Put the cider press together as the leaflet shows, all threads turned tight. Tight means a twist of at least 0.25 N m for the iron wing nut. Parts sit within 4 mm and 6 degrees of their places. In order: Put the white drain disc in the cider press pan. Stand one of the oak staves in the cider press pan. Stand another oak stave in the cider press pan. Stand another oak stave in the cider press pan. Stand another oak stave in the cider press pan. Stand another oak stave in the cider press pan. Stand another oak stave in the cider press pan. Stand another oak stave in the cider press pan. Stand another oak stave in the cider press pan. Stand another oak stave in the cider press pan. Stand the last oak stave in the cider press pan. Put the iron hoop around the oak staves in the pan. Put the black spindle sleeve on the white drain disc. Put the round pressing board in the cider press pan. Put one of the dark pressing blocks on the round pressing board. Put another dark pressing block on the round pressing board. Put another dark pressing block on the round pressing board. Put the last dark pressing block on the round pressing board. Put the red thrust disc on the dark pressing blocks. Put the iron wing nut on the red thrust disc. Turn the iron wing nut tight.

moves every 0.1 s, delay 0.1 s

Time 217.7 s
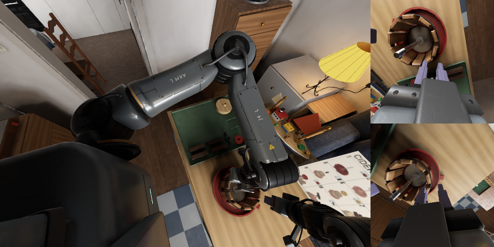C565 R592653233508598520594499466030e576561150 L557654259503600492401504511026e524555324

R512492470526505491500 L523503536489473501500
R512492471525504490500 L525503537489472499500e475512538
R510494476520503491500 L524504538490472498500
R508496482514503494500 L525503538490472497500
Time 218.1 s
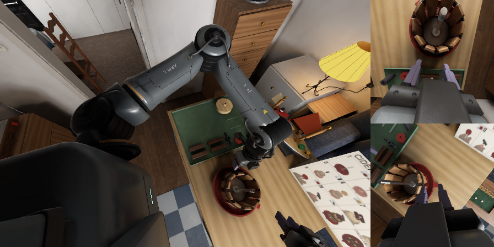C565 R596649221522583551592500460030e562569117 L568655275510597478405503469054e514561341

R505498492507502497500 L525503538491472496500
L525502537491472495500
R501500500 L525502537491472494500
L524503537492472493500e476513519
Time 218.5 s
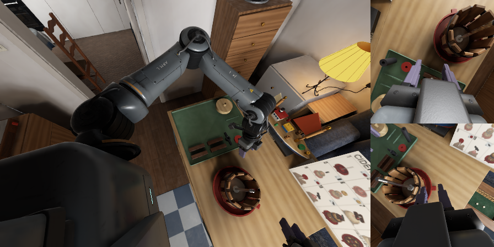C565 R598649219525579556591500459030e558571112 L578656292527592473427502432054e502568351

L525502536493472492500e480509515
L525502537494472491500
L525503537495472491500
L524503537496472490500
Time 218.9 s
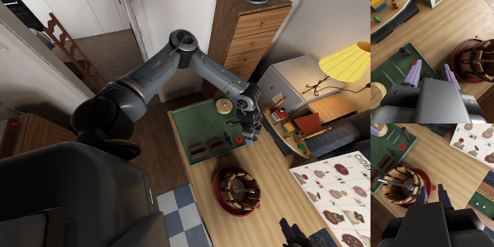C565 R598649219525579556591500459030e558571112 L589658308549585481462501408054e494573357

L525503536497472489500
L525507536498473490500
L526517529499478492500e508514494
L524526522499483493500
